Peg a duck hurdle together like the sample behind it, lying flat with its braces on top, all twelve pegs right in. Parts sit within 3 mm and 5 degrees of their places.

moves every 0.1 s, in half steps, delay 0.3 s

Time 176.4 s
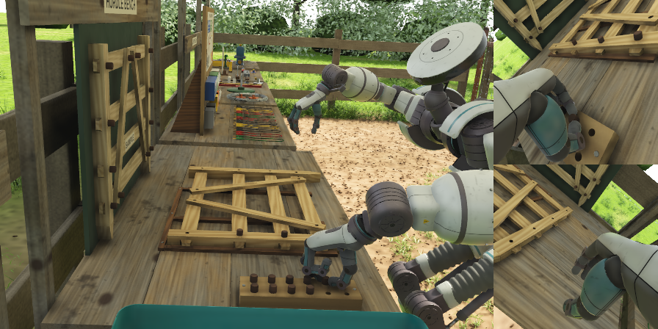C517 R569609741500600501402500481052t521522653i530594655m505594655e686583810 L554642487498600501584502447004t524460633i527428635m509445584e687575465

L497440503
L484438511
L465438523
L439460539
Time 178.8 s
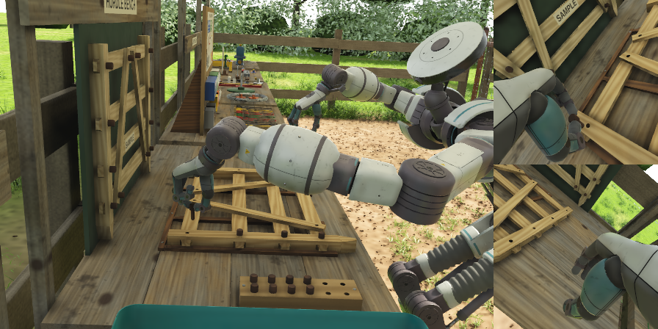C517 R569609741500600501402500481052t521522653i530594655m505594655e686583810 L471625542499600501584501446004t524460633i527428635m509445581e600588496

hold
L499516498
L498528499
L498532499
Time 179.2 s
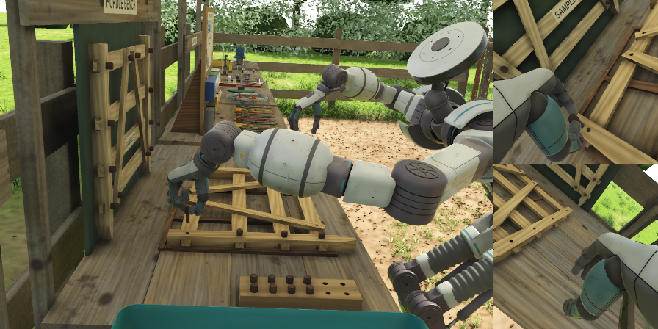C517 R569608741500600501402500481052t521522653i530594655m505594655e686583810 L470626542498600501584502446004t524460633i527428635m509445581e600588496

L499526498
L500522500
L500518500
L500520500e501498498
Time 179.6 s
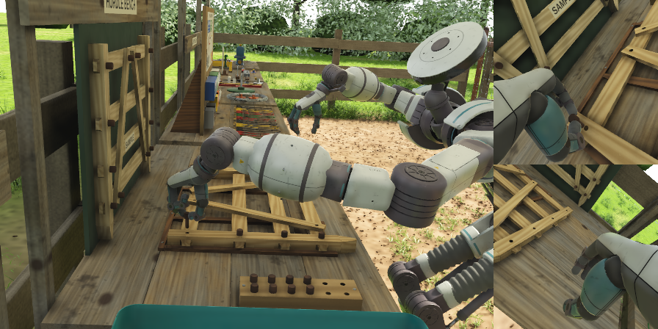C517 R569609741500600501402500481052t521522653i530594655m505594655e686583810 L470632542498600501584502446004t524460633i527428635m509445581e600591496

L500524500e505500496
L500526500e502510499
L500526500
L500516500
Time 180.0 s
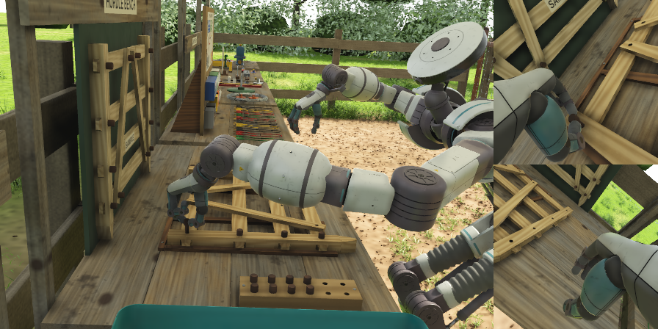C517 R569609741500600501402500481052t521522653i530594655m505594655e686583810 L470636542498600501584502446004t524460633i527428635m509445581e600591496

L500506500
hold
hold
Li500502499
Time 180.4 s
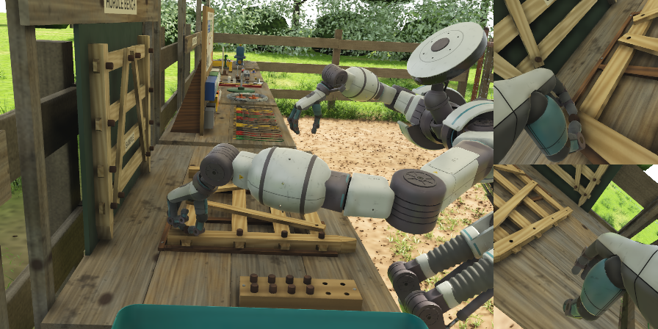C517 R569608741500600501402500481052t521522653i530594655m505594655e686583810 L470640542498600501584502446004t524460633i527428635m509445581e600593496

Lt500499500i500501500
Lt500501500i500499500
hold
Lt500501500i500499500
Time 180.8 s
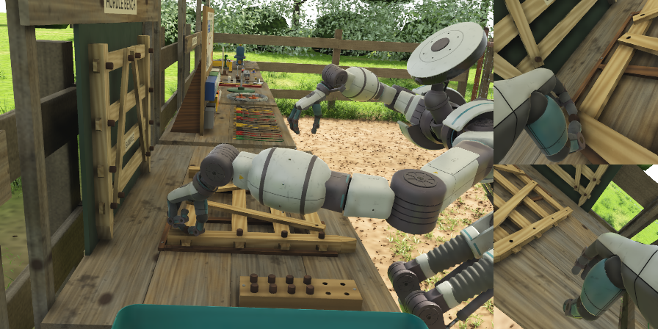C517 R569608741500600501402500481052t521522653i530594655m505594655e686583810 L470640542498600501584502446004t524461633i527427635m509445581e600593496

Lt500501500i500499500
Lt500503500i500497500
L500498500t500506500i499493500m500500504
Lt500504500m500500507
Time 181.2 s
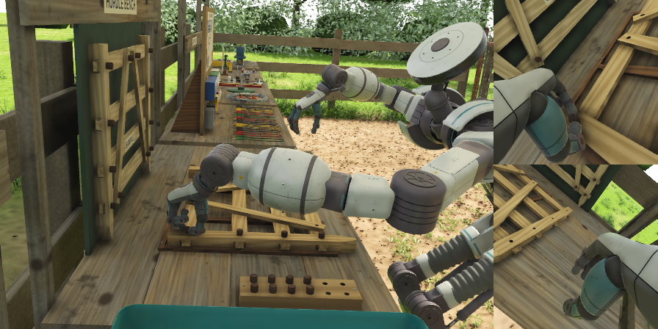C517 R569609741500600501402500481052t521522653i530594655m505594655e686583810 L470640542498600501584502446006t524462633i527426636m509445581e600593496

Lt500501500m500500508
Lt500498500m500500507
Lm500500505
hold
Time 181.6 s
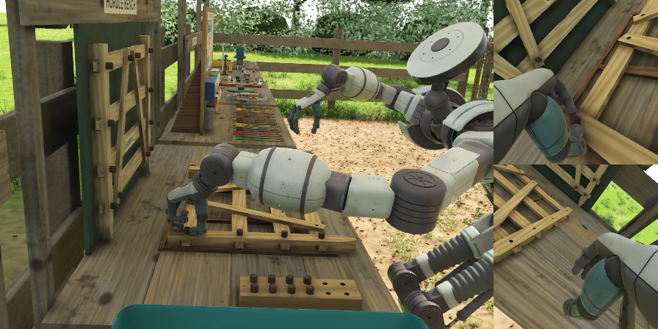C517 R569609741500600501402500481052t521522653i530594655m505594655e686583810 L470640542498600501584502446014t524466633i526419636m509446587e600593496

Lm500500502
hold
L500496500
L502472499
L507448494
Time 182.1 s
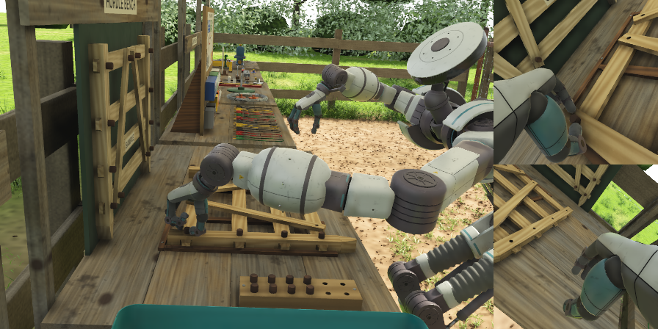C517 R569609741500600501402500481052t521522653i530594655m505594655e686583810 L470640542498600501584502446012t524465633i526419636m509446593e600593496

L531448472
L560464449
L578484431e576486440
L582496426
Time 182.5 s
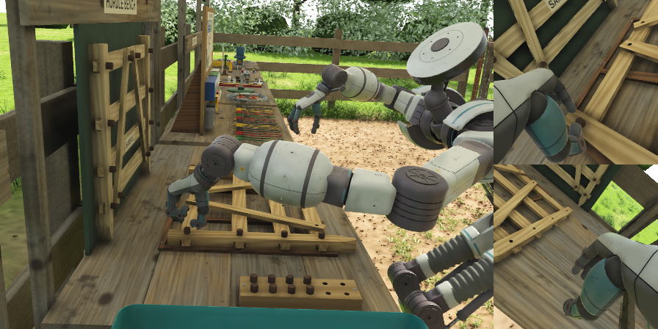C517 R569609741500600501402500481052t521522653i530594655m505594655e686583810 L471633541498600501584502446012t524464633i526419636m509446593e601591496

L583502427
L583504427
L583504427
L583502427
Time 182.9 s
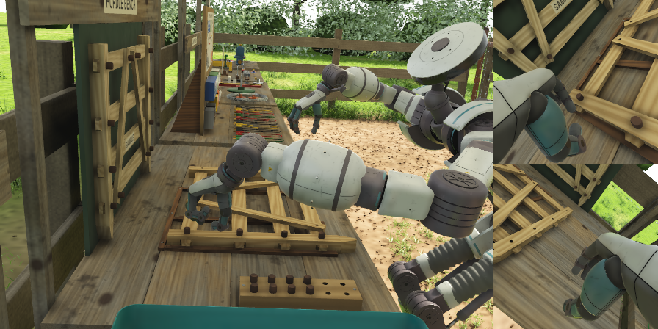C517 R569608741500600501402500481052t521522653i530594655m505594655e686583810 L489630524497600501584503447012t524464633i526419636m509446593e620589481

L583502427e585482464
L583502427
L583500427
L583502427
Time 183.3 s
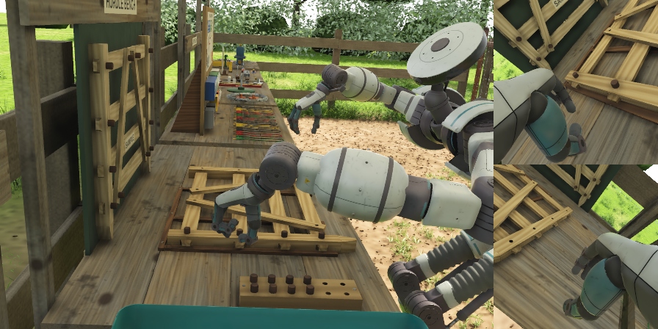C517 R569608741500600500402500481052t521522653i530594655m505594655e686583810 L507631509497600501584503446012t524464633i526419636m509446593e639587472

L583502427
L581502428
L581502428
L580502431
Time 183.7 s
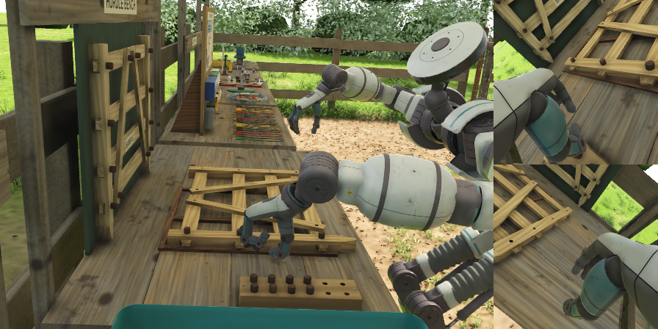C517 R569609741500600500402500481052t521522653i530594655m505594655e686583810 L525631494497600501584503446012t524464633i526419636m509446593e658583467

L568502442
L550502456
L527502477
hold
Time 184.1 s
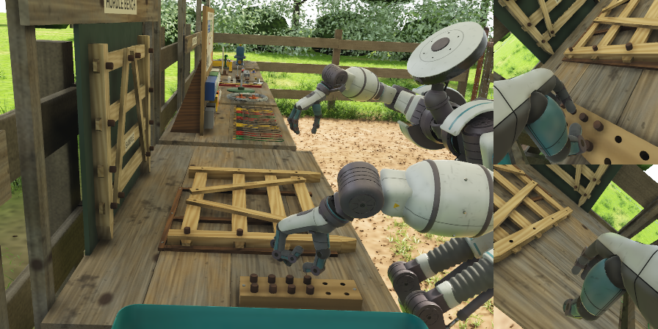C517 R569608741500600501402500481052t521522653i530594655m505594655e686583810 L541631479497600501584503447012t524464633i526419636m509446593e675579465

hold
L498500501
L500502500
L500516500
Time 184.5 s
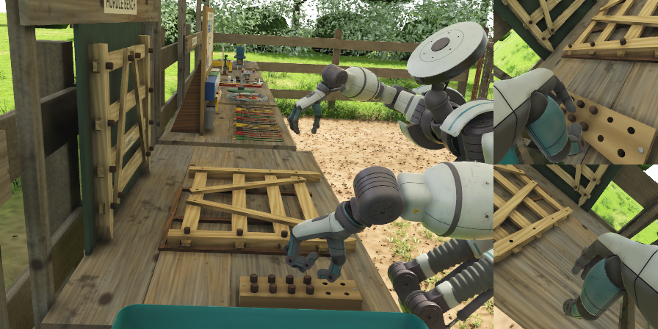C517 R569609741500600501402500481052t521522653i530594655m505594655e686583810 L544631476498600501584503446012t524464633i526419636m509446593e678578465

L498530501
L498536501
L500534500
L500532500
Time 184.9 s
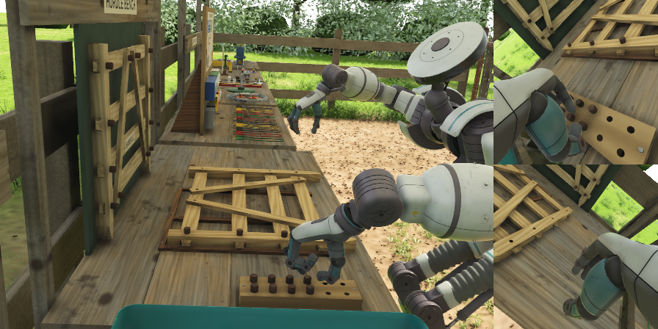C517 R569608741500600501402500481052t521522653i530594655m505594655e686583810 L544634476498600501584502446012t524464633i526419636m509446593e677578465

L500526500
L500516500
hold
hold
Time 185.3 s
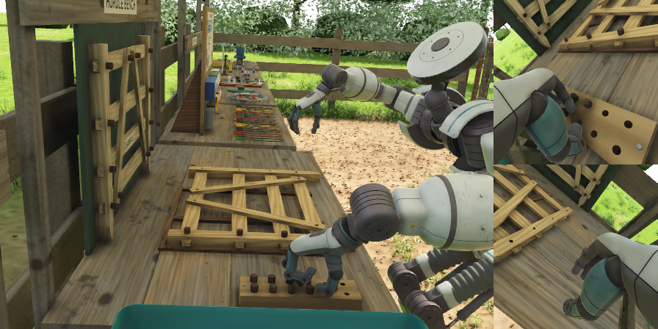C517 R569608741500600501402500481052t521522653i530594655m505594655e686583810 L544641477498600502584502446012t524464633i526419636m509446593e677579465

Lt500499501i500502500
Lt500496500i500505500
Lt500496500i500505500
Li501505500
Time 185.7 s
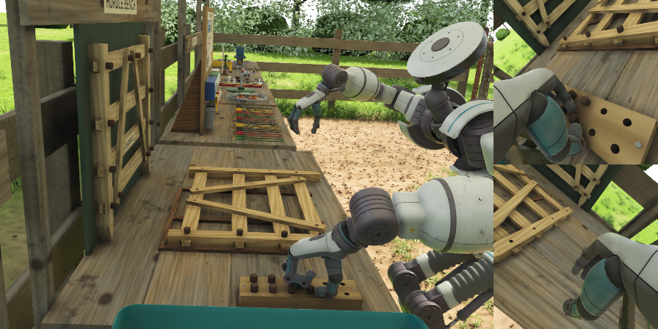C517 R569609741500600501402500481052t521522653i530594655m505594655e686583810 L544642476498600502584503447011t524464633i526420636m509446593e677579465

Lt500498500i501505500
Lt500498500i501505500
Lt500501499i500501499
Lt500499498i500502498m500500498
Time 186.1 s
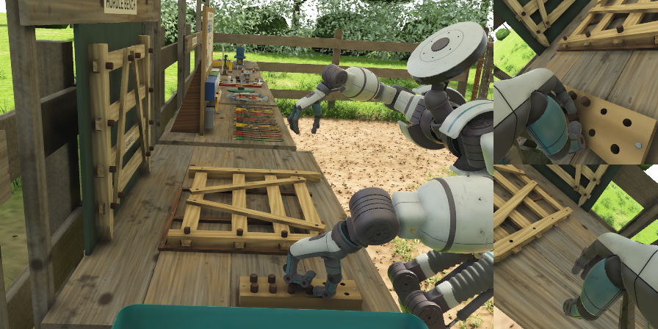C517 R569609741500600501402500481052t521522653i530594655m505594655e686583810 L544642476498600501584502446005t524461633i527426636m509446593e677579465

Lm500501496
Lt501496499i501504499
Lm500500496
Lm500500496
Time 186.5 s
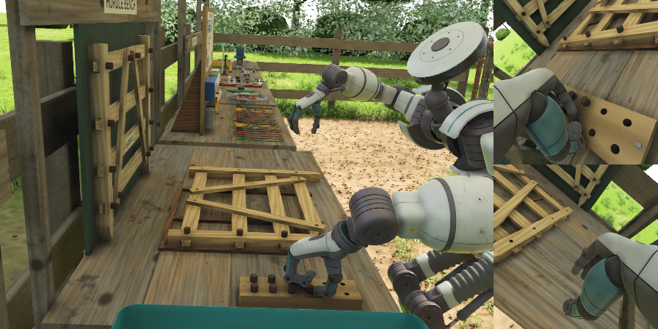C517 R569609741500600501402500481052t521522653i530594655m505594655e686583810 L544642476498600501584502446004t524461632i527427635m509446591e677579465

Li500503499m500500496
L500498500m500500496
L500480500m500500496
L500460500
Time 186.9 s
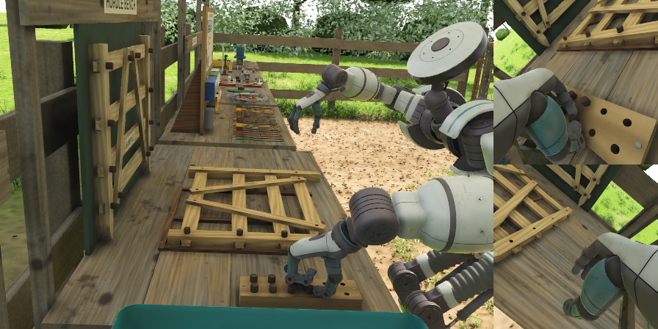C517 R569609741500600501402500481052t521522653i530594655m505594655e686583810 L544642476498600501584502446003t524460633i527428635m509446586e677579465

L500444500m500499498
L499438504
L492436523
L483440547
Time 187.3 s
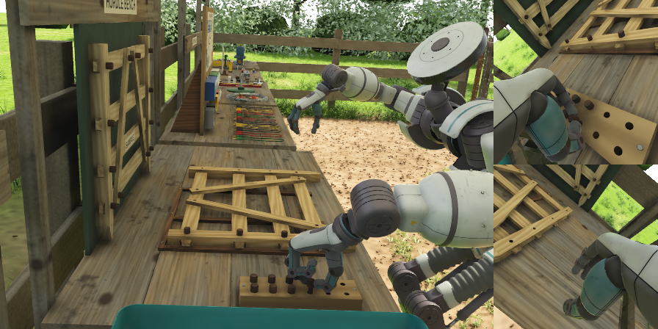C517 R569608741500600501402500481052t521522653i530594655m505594655e686583810 L544635476498600501584503446003t524460633i527427636m509446582e678578465

L472462575
L463488594
L460500604
L460502604e451512504
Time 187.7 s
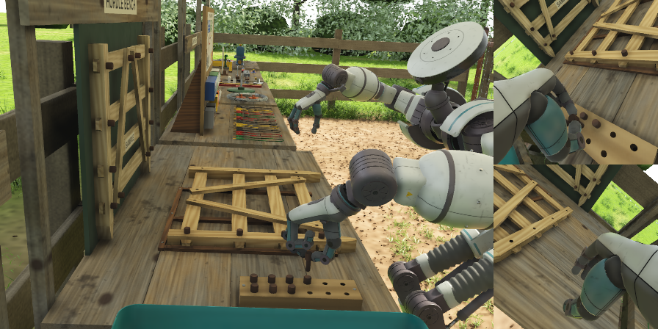C517 R569608741500600501402500481052t521522653i530594655m505594655e686583810 L541623486498600501584502447004t524460633i527427636m509445581e674578465

L462500603e445510506
L462498603e444512508
L462500605e436510511
L460500604e435510513
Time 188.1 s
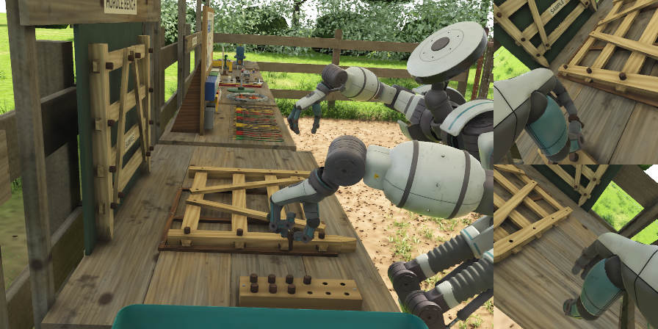C517 R569608741500600501402500481052t521522653i530594655m505594655e686582810 L533623508498600501585502447004t524460633i527427636m509445581e663581466

L460500604
L462500603
L462502603
L462500603
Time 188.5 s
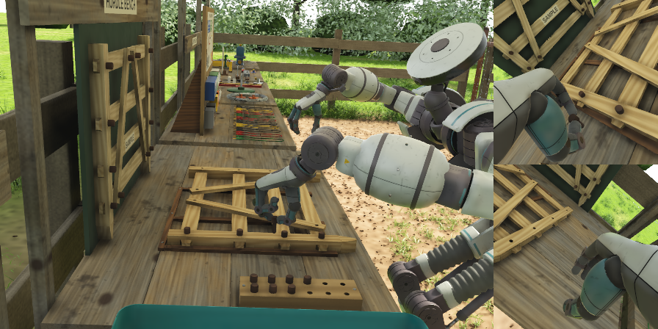C517 R569608741500600501402500481052t521522653i530594655m505594655e686583810 L524623530498600501584502447004t524460633i527427636m509445581e649584469

L462500605
L462500605e421506536
L462500605
L462498603
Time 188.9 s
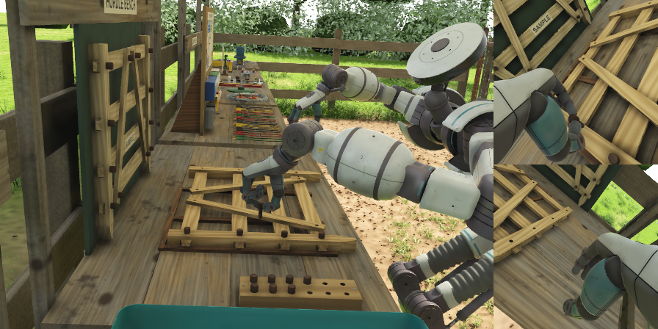C517 R569608741500600501402500481052t521522653i530594655m505594655e686583810 L516623552498600501584502447004t524460633i527427636m509445581e632587475

L462502603
L462500603e422504552
L462500603e423500556
L462498603e426502560
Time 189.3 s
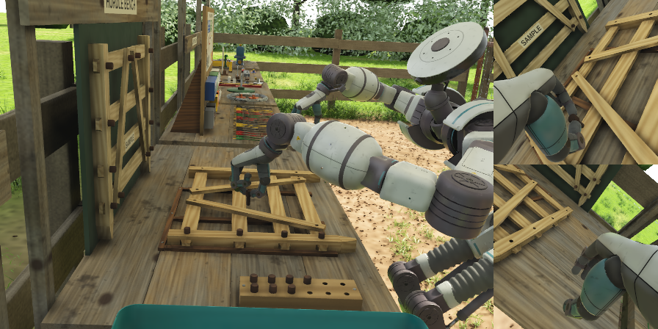C517 R569609741500600501402500481052t521522653i530594655m505594655e686583810 L508623575498600501584502446004t524460633i527427636m509445581e614589485

L462502605e427502563
L462502605
L462500603
L462498603
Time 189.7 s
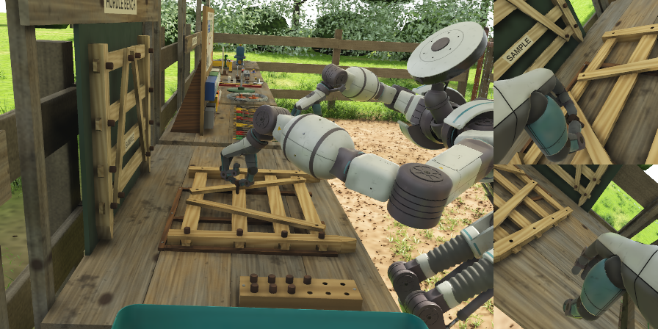C517 R569608741500600501402500481052t521522653i530594655m505594655e686583810 L500623597499600501584502446004t524460633i527427636m509445581e598589498

L462500603e438496579
L460500604e441492582
L462500603e444494585
L462500603e447496589
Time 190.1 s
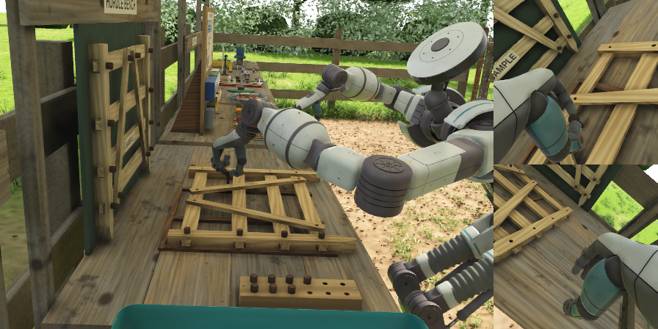C517 R569608741500600501402500481052t521522653i530594655m505594655e686583810 L492623619499600501584501446004t524460633i527427636m509445581e583589515

L462500603e452496591
L462500603e455492595
L462500603
L462500603
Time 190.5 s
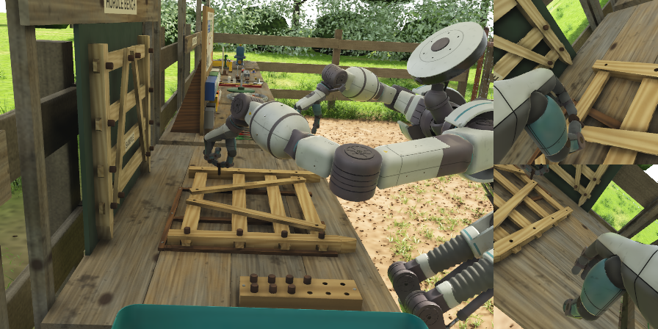C517 R569609741500600501402500481052t521522653i530594655m505594655e686583810 L484623642499600501584501446004t524460633i527427636m509445581e572588534

L462500603
L462500603e474490608
L460500604e479484611
L462500599
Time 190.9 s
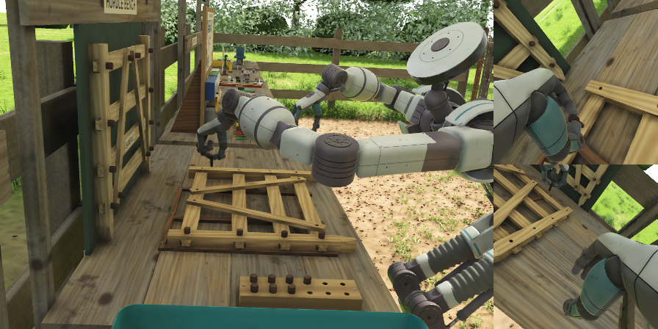C517 R569608741500600501402500481052t521522653i530594655m505594655e686583810 L476623664499600500584501446004t524460633i527427636m509445581e564587556

L472514575
L481524547
L489520518
L497508503
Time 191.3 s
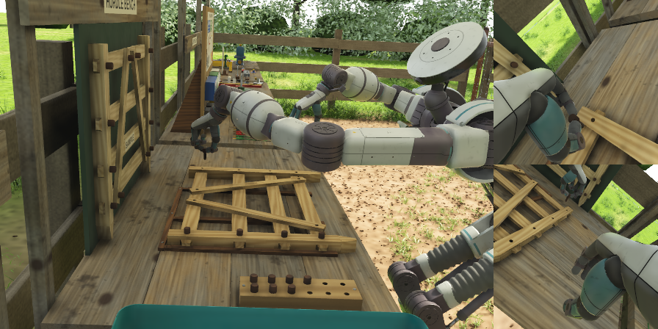C517 R569609741500600501402500481052t521522653i530594655m505594655e686583810 L468624684499600500584501446004t524460633i527427636m509445581e561585579

L499500498
hold
L500502500
L500514500
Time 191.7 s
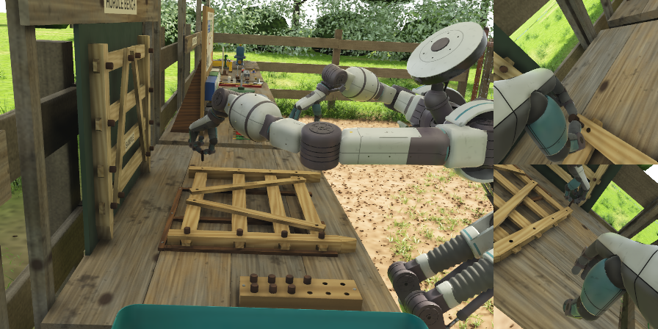C517 R569608741500600501402500481052t521522653i530594655m505594655e686583810 L467627687498600501584502446004t524460633i527427636m509445581e560586582

L498528499
L498532499
L499526498
L500520500
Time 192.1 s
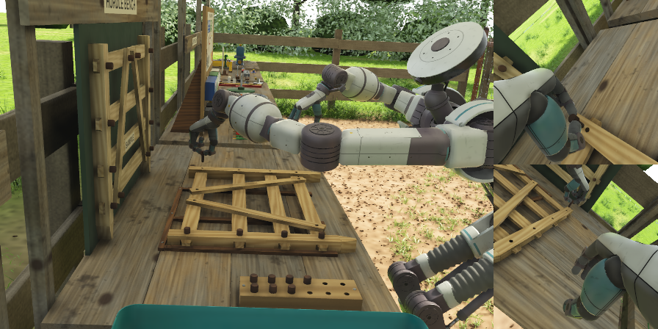C517 R569608741500600501402500481052t521522653i530594655m505594655e686583810 L467629687498600501584502446004t524460633i527427636m509445581e561588582

L500518500
L500520500e500504500
L500524500e501504498
L500526500
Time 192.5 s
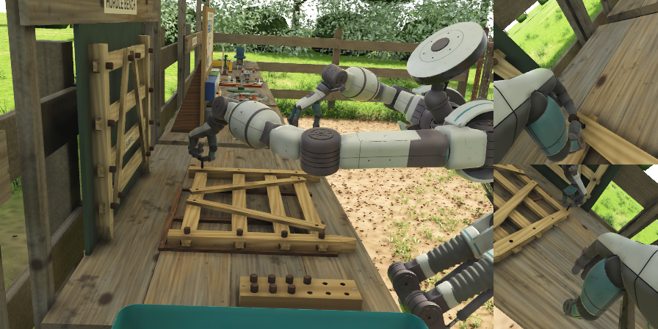C517 R569608741500600501402500481052t521522653i530594655m505594655e686583810 L467634687498600501584502446004t524460633i527427636m509445581e561591582

L500528500
L500518500
hold
hold
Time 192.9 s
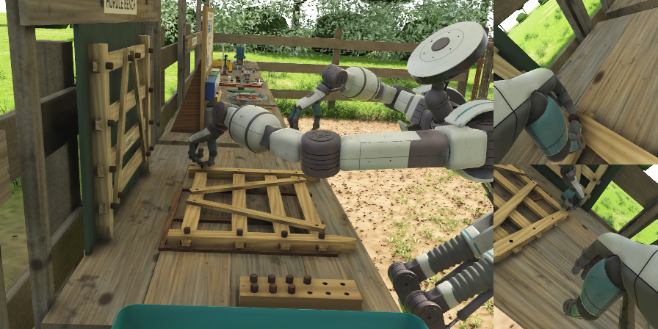C517 R569609741500600501402500481052t521522653i530594655m505594655e686583810 L467640687498600501584502446004t524460633i527428635m509445581e561593582

Lt500498500
Lt500499500i500501500
Lt500501500i500499500
hold
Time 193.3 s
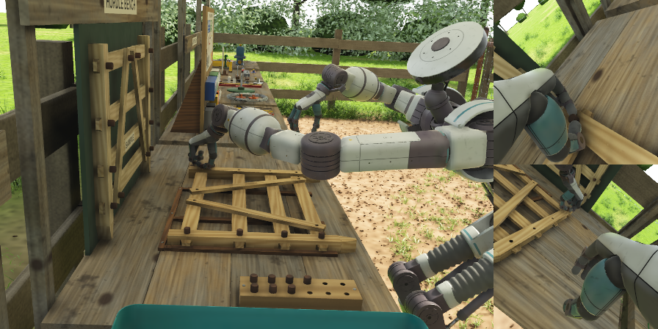C517 R569608741500600501402500481052t521522653i530594655m505594655e686583810 L467640687498600501584502446004t524461633i527428635m509445581e561593582

Lt500501500i500499500
Lt500501500i500499500
Lt500503500i499497500
Lt500506500i499493500m500500503
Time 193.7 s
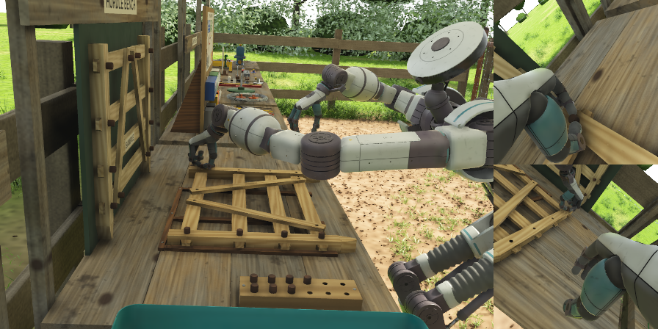C517 R569609741500600501402500481052t521522653i530594655m505594655e686583810 L467640687498600501584502446006t524462633i527426636m509445581e561593582

Lt500504500m500501507
Lt500501500m500500508
Lt500498500m500500507
Lm500500505
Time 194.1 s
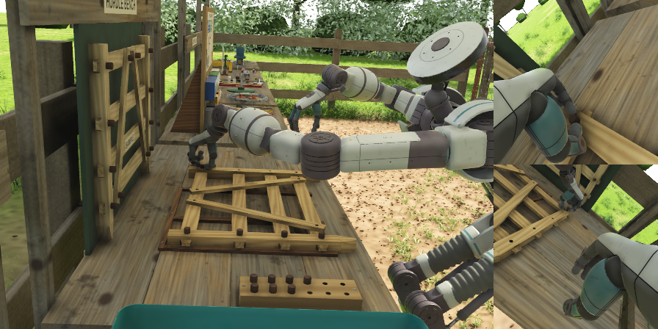C517 R569609741500600501402500481052t521522653i530594655m505594655e686583810 L467640687498600501584502446013t524467633i526420636m509446584e561593582

hold
Lt500499500i500500499
hold
L499494498
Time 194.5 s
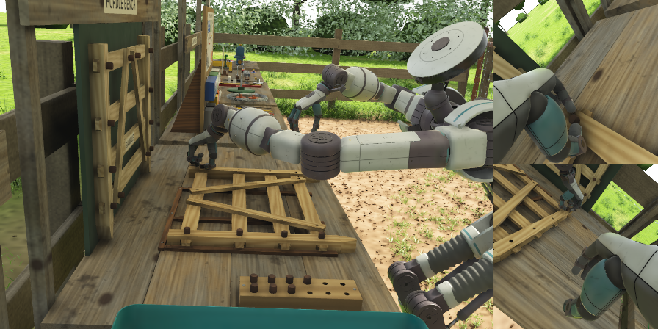C517 R569609741500600501402500481052t521522653i530594655m505594655e686583810 L467640687498600501584502446012t524465633i526419636m509446592e561593582

L501468498
L505444490
L519446457
L531466420e506486407
L536486396e513494383
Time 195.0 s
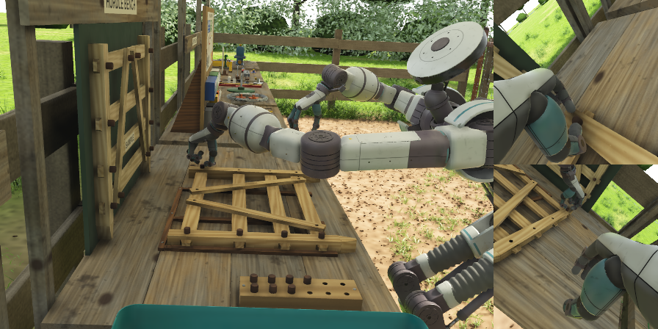C517 R569609741500600501402500481052t521522653i530594655m505594655e686583810 L467634686498600501584502446012t524464633i526419635m509446592e561591581

L540496390
L543502391
L542502394
L542502394e538504395
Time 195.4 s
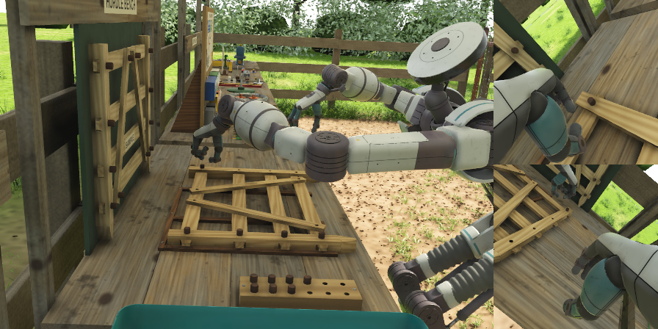C517 R569609741500600501402500481052t521522653i530594655m505594655e686583810 L473630669497600501584503447012t524464633i526419635m509446592e562589564

L543502391e543500398
L543502391e548502400
L543504391e553504403
L543504391e558506406
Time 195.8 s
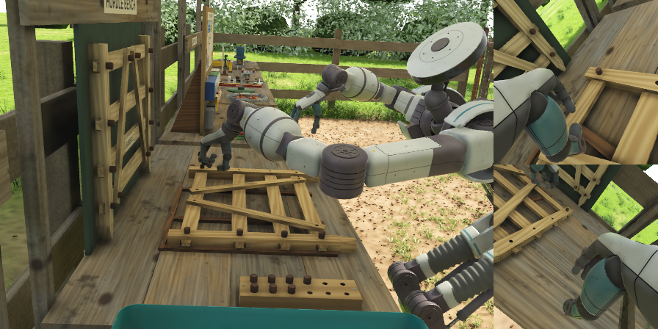C517 R569609741500600500402500481052t521522653i530594655m505594655e686583810 L483630644497600501584503447012t524464633i526419635m509446592e572591535

L541502392e559502412
L541502392e564500414
L543502391e567498417
L543502391e572500420
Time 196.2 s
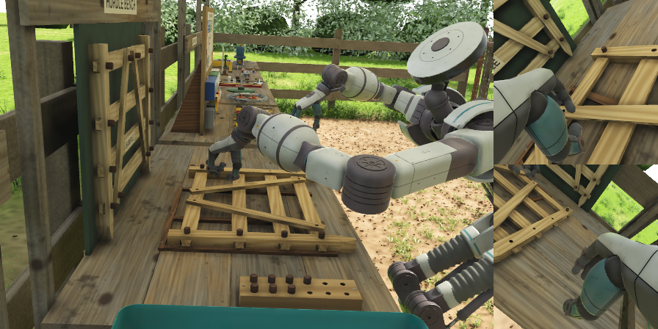C517 R569609741500600500402500481052t521522653i530594655m505594655e686583810 L492630621497600501584503446012t524464633i526419635m509446592e584592515

L541502392e574498426
L541500392e577494429
L542502394e580492432
L542504394e580490439
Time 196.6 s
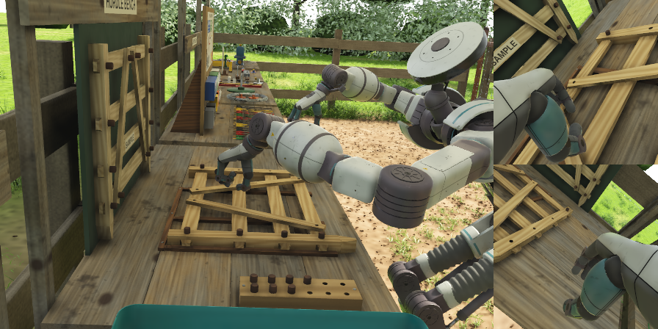C517 R569608741500600500402500481052t521522653i530594655m505594655e686583810 L501630598497600501584503447012t524464633i526419635m509446592e599592497

L542500394
L542500394
L542500394
L542502394
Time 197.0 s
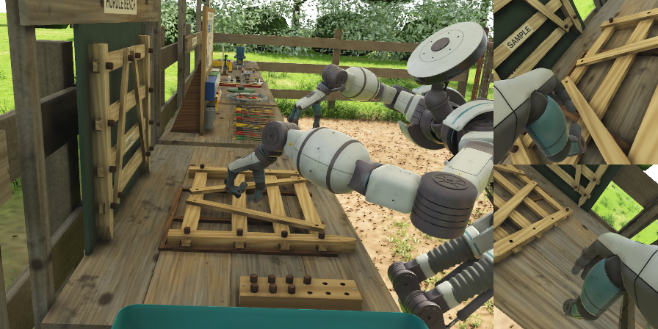C517 R569609741500600500402500481052t521522653i530594655m505594655e686583810 L510631575497600501584503446012t524464633i526419635m509446592e617590483

L542502394e586480460
L542500394
L542500394
L542502394
